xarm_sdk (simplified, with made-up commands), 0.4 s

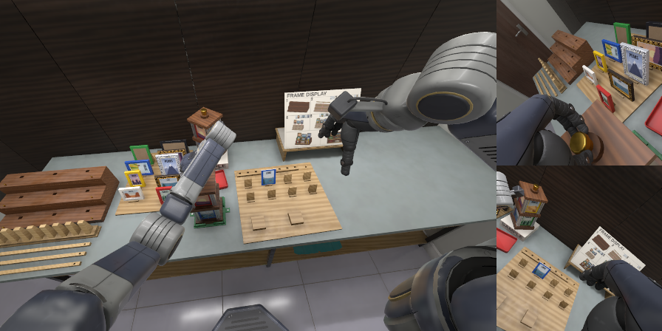R 402 -242 567, 0 0 -100, 100 0 0, 96, tips 15 -12 123, 21 106 124, 4 106 125, -13 107 122, -28 104 102. L 590 121 303, 1 0 -100, -22 -97 0, 21, tips 16 -32 123, 24 -67 124, 7 -69 125, -10 -42 56, -22 -41 51. Base. Head -7 48. Camera 115 -14 870, 66 -8 -75, -12 -99 0
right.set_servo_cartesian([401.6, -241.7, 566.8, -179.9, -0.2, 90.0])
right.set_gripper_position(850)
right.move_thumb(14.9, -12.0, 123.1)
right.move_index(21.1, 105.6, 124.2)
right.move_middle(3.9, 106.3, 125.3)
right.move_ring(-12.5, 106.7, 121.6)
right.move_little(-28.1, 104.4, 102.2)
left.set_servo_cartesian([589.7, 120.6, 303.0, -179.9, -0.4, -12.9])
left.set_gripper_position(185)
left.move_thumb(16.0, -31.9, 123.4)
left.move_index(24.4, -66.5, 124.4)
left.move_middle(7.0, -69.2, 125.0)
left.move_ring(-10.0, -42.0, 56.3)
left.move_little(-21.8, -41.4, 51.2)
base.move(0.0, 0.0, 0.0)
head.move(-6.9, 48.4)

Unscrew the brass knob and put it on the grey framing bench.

right.set_servo_cartesian([399.6, -240.0, 567.8, -179.9, -0.2, 90.0])
left.set_servo_cartesian([587.3, 123.3, 302.5, -179.7, -0.2, -12.6])
left.set_gripper_position(51)
left.move_thumb(18.0, -62.0, 110.3)
left.move_index(21.7, -52.1, 119.9)
left.move_middle(5.1, -51.6, 118.1)
left.move_ring(-10.1, -42.2, 56.2)
left.move_little(-21.4, -41.4, 51.1)
base.move(-0.2, -0.1, 0.0)
